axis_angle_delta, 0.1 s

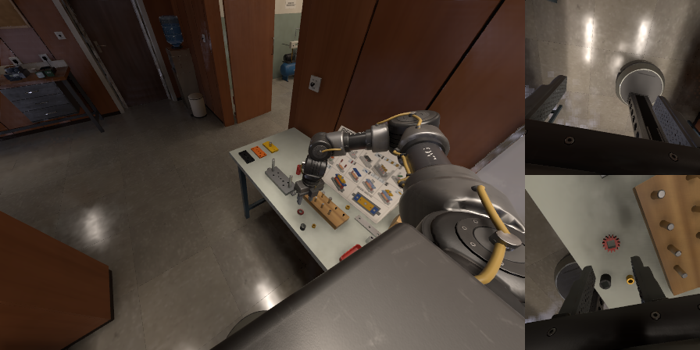R 442 -423 109, 0 0 -100, -14 -99 0, 47. L 464 428 470, 0 0 -100, 0 -100 0, 110. Base. Head -28 46. Camera 120 -38 748, 62 -33 -72, -47 -88 0

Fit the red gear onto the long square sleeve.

right position: 0.2 0.1 -3.0; rotation: -0.45 0.89 -0.01 0.1
left position: 0.1 0.0 -0.1
base: 0.0 0.0 0.0
